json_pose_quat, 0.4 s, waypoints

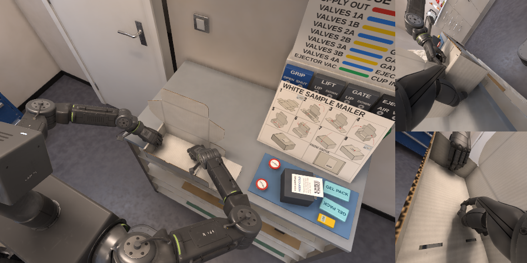R 519 -91 826, 2 4 -100, 53 85 4, 0, tips 27 66 79, 24 93 102, 4 33 53, -8 32 49, -18 31 46. L 491 116 841, 22 0 -98, 0 100 0, 4, tips 13 -35 102, 17 -51 105, 3 -51 105, -11 -52 101, -23 -52 91. Base. Camera 104 -388 1838, 46 30 -84, 49 -87 -5
{"right": {"position": [0.519, -0.091, 0.826], "rotation": [0.003, 0.276, 0.961, 0.019], "gripper": 0.000, "thumb": [0.027, 0.066, 0.079], "index": [0.024, 0.093, 0.102], "middle": [0.004, 0.033, 0.053], "ring": [-0.008, 0.032, 0.049], "little": [-0.018, 0.031, 0.046]}, "left": {"position": [0.491, 0.116, 0.841], "rotation": [0.108, 0.000, 0.994, -0.002], "gripper": 0.004, "thumb": [0.013, -0.035, 0.102], "index": [0.017, -0.051, 0.105], "middle": [0.003, -0.051, 0.105], "ring": [-0.011, -0.052, 0.101], "little": [-0.023, -0.052, 0.091]}, "base": [0.000, 0.000, 0.000]}

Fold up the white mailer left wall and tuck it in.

{"right": {"position": [0.522, -0.087, 0.819], "rotation": [-0.001, 0.268, 0.963, 0.002], "index": [0.022, 0.082, 0.105]}, "left": {"position": [0.491, 0.115, 0.842], "gripper": 0.006, "thumb": [0.013, -0.033, 0.103], "index": [0.017, -0.053, 0.105], "middle": [0.003, -0.053, 0.105], "ring": [-0.011, -0.053, 0.102], "little": [-0.023, -0.053, 0.091]}}
